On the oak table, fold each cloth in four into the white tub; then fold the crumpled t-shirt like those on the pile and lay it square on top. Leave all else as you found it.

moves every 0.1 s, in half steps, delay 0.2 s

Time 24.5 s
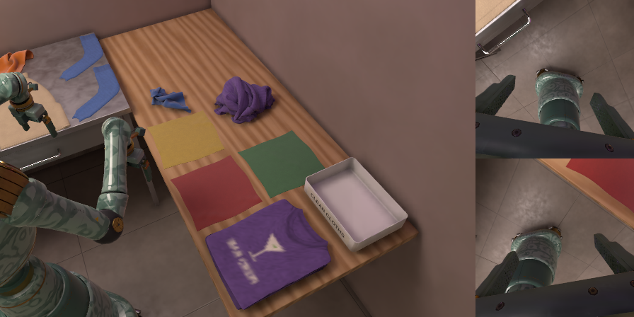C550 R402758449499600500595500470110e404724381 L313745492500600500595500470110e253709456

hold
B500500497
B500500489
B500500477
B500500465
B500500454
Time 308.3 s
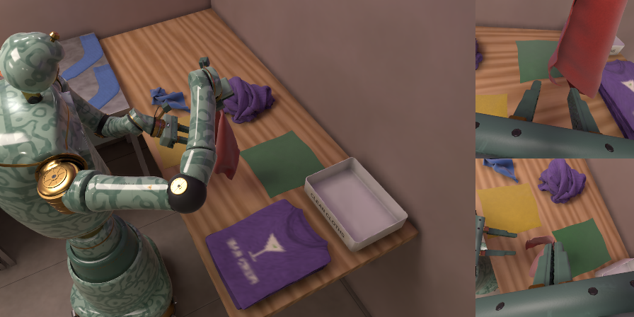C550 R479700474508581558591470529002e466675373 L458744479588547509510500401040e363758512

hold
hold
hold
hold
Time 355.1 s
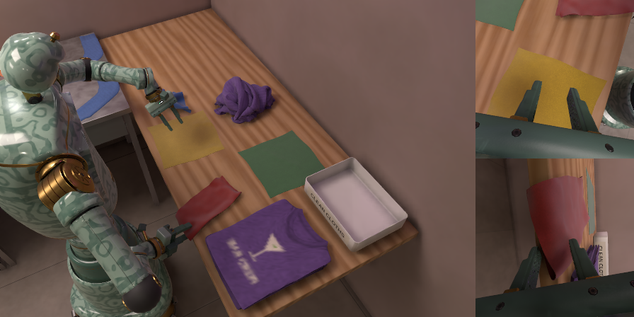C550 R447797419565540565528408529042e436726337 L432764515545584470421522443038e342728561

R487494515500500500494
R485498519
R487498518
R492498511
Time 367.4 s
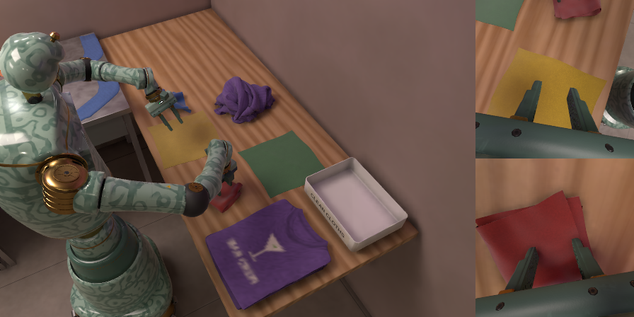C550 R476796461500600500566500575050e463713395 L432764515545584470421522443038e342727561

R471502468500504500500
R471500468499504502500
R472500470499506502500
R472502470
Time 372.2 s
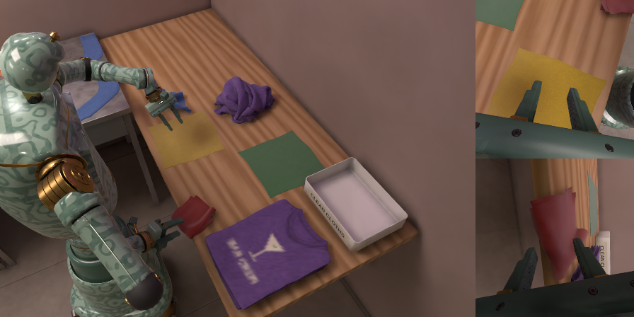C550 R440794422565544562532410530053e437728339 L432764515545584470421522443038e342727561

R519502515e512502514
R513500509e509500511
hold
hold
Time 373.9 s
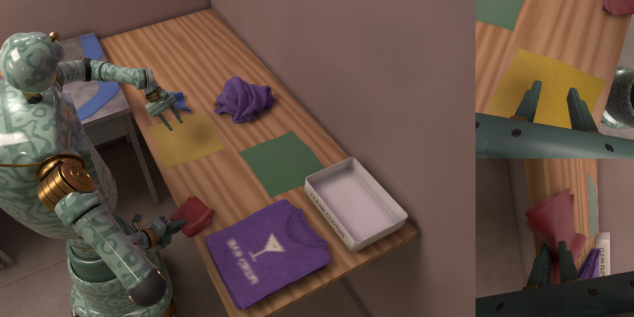C550 R442795425566543562532410530013e438729341 L432764515545584470421522443038e342727561

R503490502
R505480506
R507474507
R507474507
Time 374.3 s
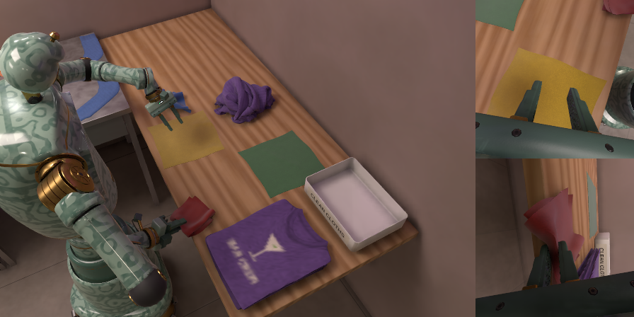C550 R442795425566544562532410530013e438728341 L432764515545584470421522443038e342727561

R509474509
R510470510
R521462515500504500500
R533454519499506502500e519480504
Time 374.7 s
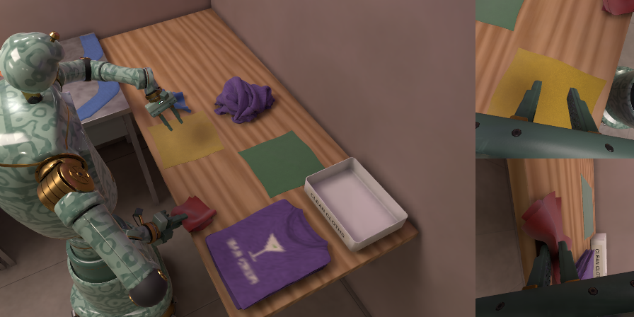C550 R444789427565544562532410530013e439726340 L432764515545584470421522443038e342727561

R540450523499506502500
R542448524499506502500
R540448523499506502500
R540448523499506502500
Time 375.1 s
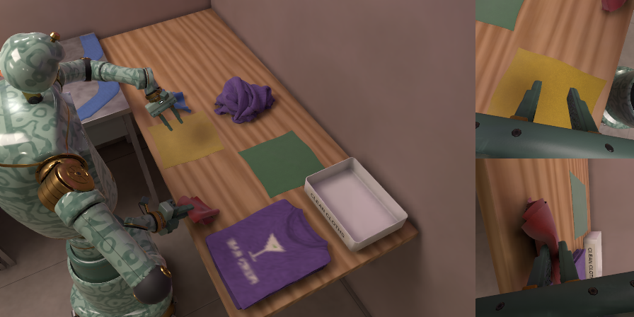C550 R451779431567545559534411530013e443722340 L432764515545584470421522443038e342728561

R540448523499506502500
R540448523499508502500
R544452521499508502500
R546458518500510500500e522482518
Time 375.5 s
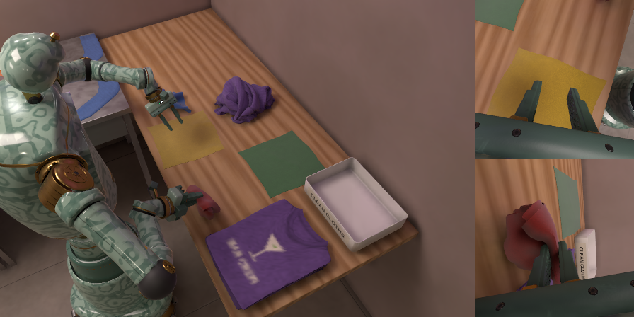C550 R460769436569547555537412529013e446718342 L432764515545584470421522443038e342728561

R550460516500510500500
R550460516499510502500
R548462514499510502500
R548460514499510502500
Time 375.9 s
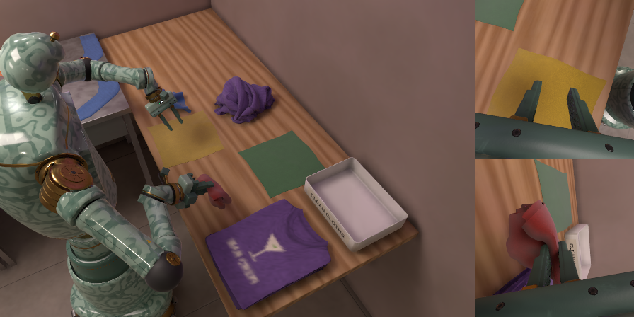C550 R470760440572548550539412527013e450715345 L432764515545584470421522443038e342727561

R548460514499510502500
R550458516499510502500
R550460516500510500500
R546462515502508501500e518478523
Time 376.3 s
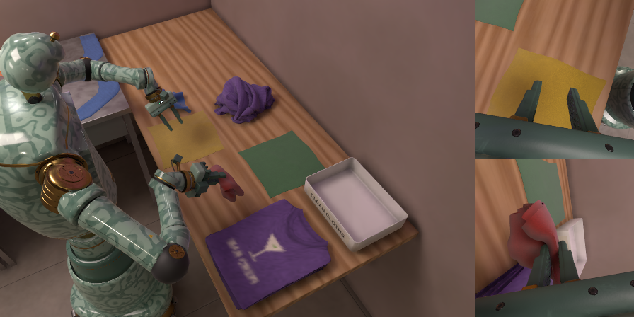C550 R481752443575549545542413525013e454711348 L432764515545584470421522443038e342727561

R528476510
R510490502500502500500
hold
hold
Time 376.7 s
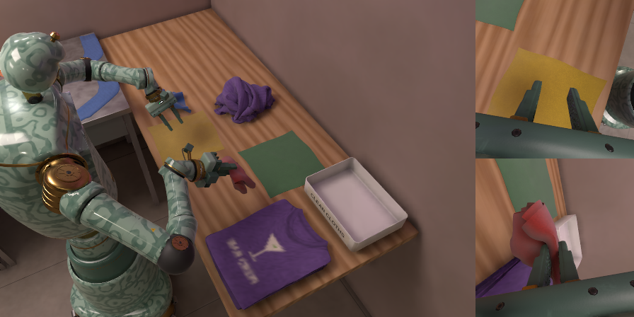C550 R489746446576550541544413523013e457707352 L432764515545584470421522443038e342727561

hold
hold
hold
hold
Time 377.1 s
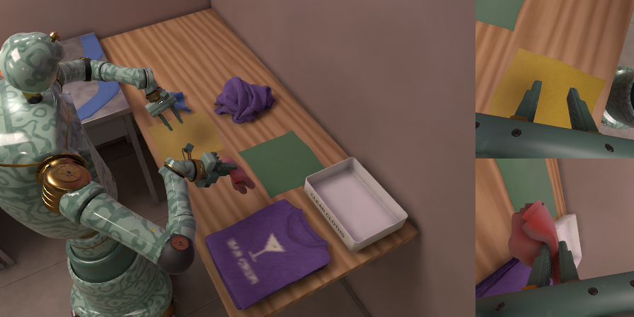C550 R489746446577549541544413523013e457708352 L432764515545584470421522443038e342727561

hold
hold
hold
hold
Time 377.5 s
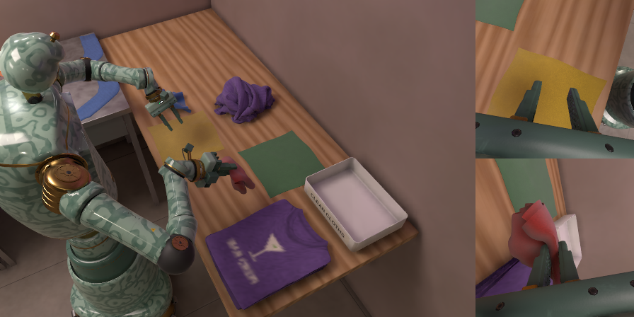C550 R489746446577549541544413523013e457708352 L432764515545584470421522443038e342727561

hold
hold
hold
hold
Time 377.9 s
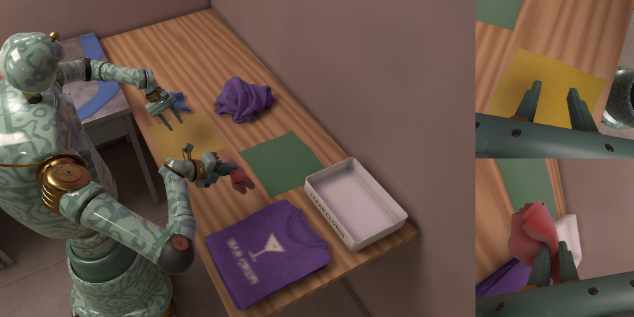C550 R489746446577549541544413523013e457708352 L432764515545584470421522443038e342727561

hold
hold
hold
hold
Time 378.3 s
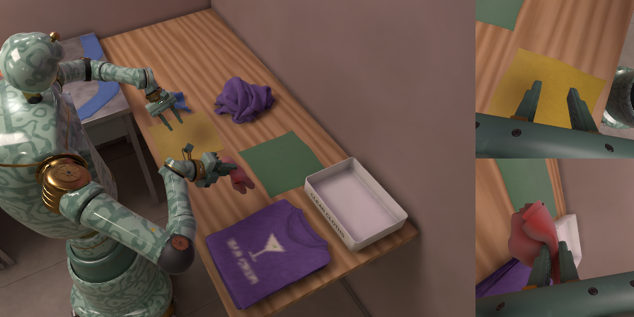C550 R489746446577549541544413523013e457708352 L432764515545584470421522443038e342727561

hold
B501495505
B504484516
B508470529
B511458541
B514450550
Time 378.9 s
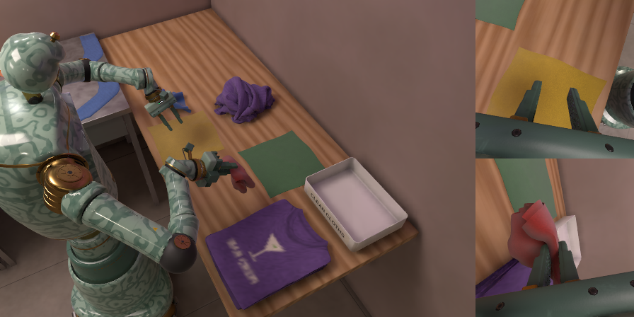C550 R489746446576549542543413524013e461708352 L432764515546584470421522442038e342727559

B516444556
R499498502499500502500 B518439560
B517440559
B516445554
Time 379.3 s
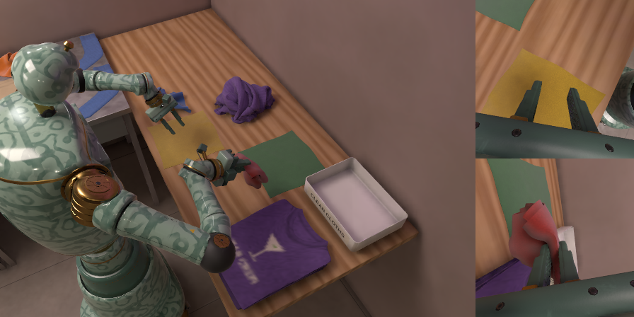C550 R502746451569549553539413530013e486708353 L435764510550584477431522431038e339727541

B514452547
B510462537
B506474525
B503487512
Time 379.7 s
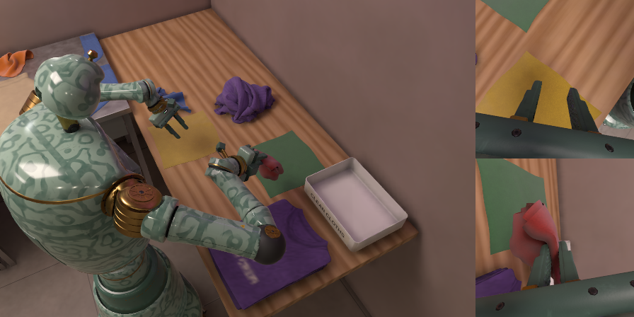C550 R513746456561550562535414536012e514707359 L439764505552584485441522422038e339727521

hold
hold
hold
hold
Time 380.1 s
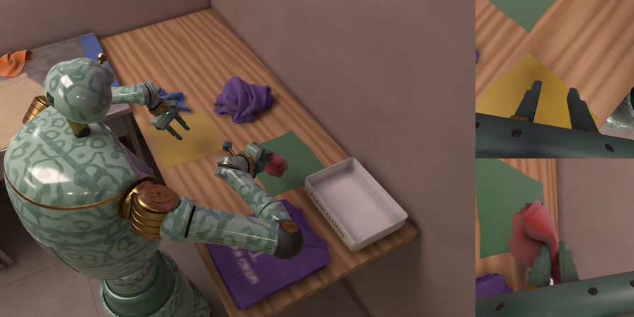C550 R518746460557550565533413538012e522707361 L441764504553584488446522419038e340727515

hold
hold
hold
R529498479498504503500
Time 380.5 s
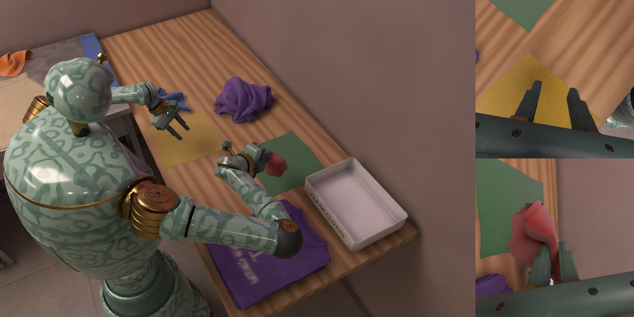C550 R518746459557550565533413538012e522707361 L441764504553584488446522419038e340727515

R559500461494508508500
R573498451493510510500
R573498451491512509500
R572498453491512509500
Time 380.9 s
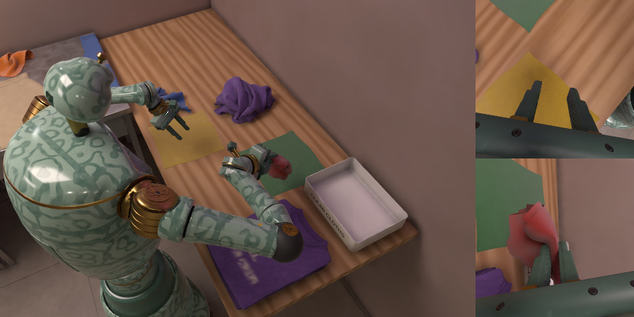C550 R522746457557552563535414538012e522705356 L440764504553584488446522419038e340727515

R572498453491510509500
R570500452491510509500
R573500451491512509500
R573498451491512509500
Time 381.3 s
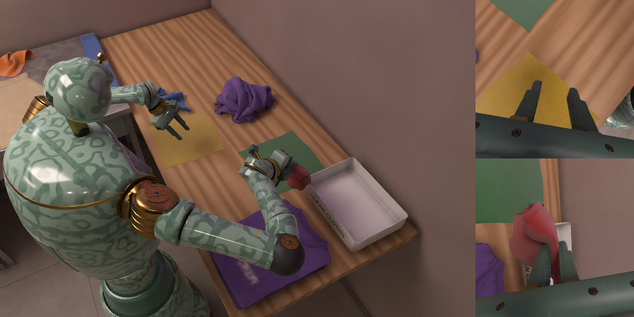C550 R537746447558559556544419540012e520699346 L440764504553584488446522419038e340727515

R570498452491510509500
R570498452494510508500
R573498456494510508500
R574500471494510508500e504488505
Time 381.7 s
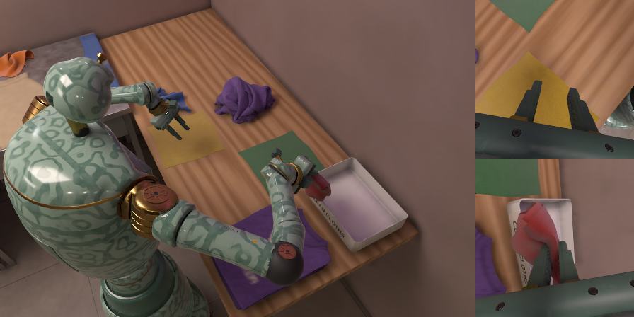C550 R554746436558567546553426542012e519695340 L440764504553584488446522419038e340727515

R577502488494510508500
R580502497495508507500
R579502499495508507500
R577502498495508507500
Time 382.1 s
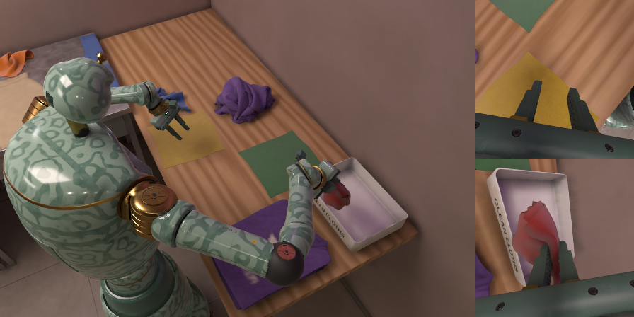C550 R571747430557573539560431540012e519693340 L440764504553584488446522419038e340728515

R577502498495508507500
R577502498495508507500
R579504499495508507500
R579504499495508507500
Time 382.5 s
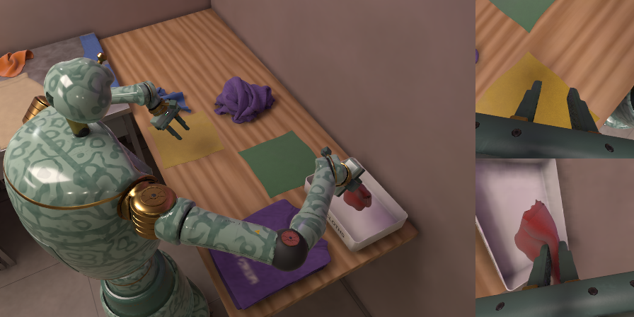C550 R587747430555577533566436539012e522694349 L441764504553584488446522419038e340728515

R574504498497508505500
R546502498
R514500500497502500500
R500498500
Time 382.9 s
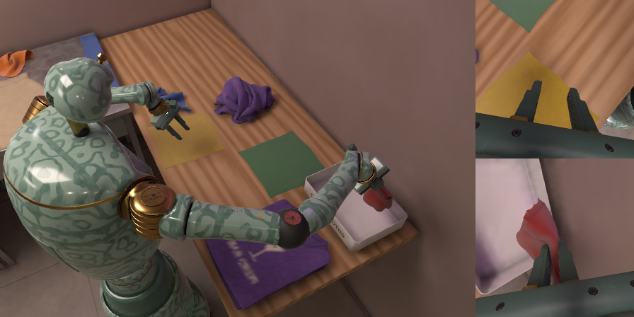C550 R604748429552581528571441537007e524695363 L441764504553584488446522419038e340728515

hold
hold
R498500499501500498500
hold
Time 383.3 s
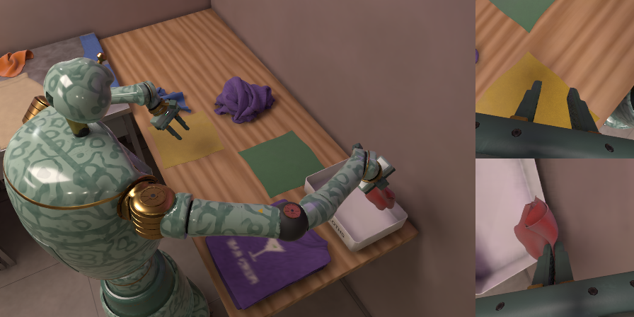C550 R606748429552581527572442537004e524695366 L440764504553584488446522419038e340728515

hold
hold
hold
hold
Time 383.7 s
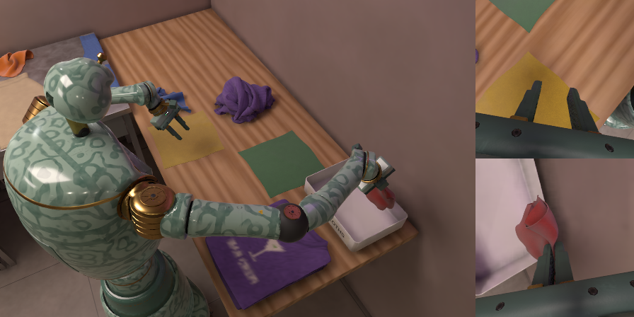C550 R606748429552581527572441537004e524695366 L441764504553584488446522419038e340728515

hold
hold
hold
R502516504
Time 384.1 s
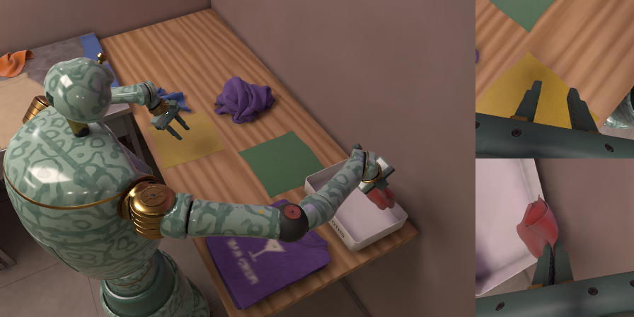C550 R606749429552581527572441537004e524696366 L441764504553584488446522419038e340728515

R504534505501500498500
R504544505
R504544505501500496500
R504544505
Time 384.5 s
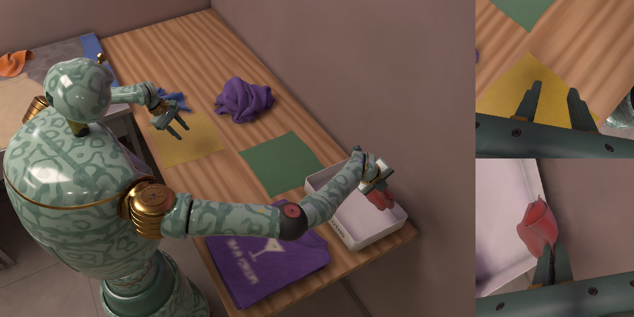C550 R607752430552581527572441537004e524697367 L440764504553584488446522419038e340728515

R505542506
R504542508501500498500
R504540505502500497500
R497532500
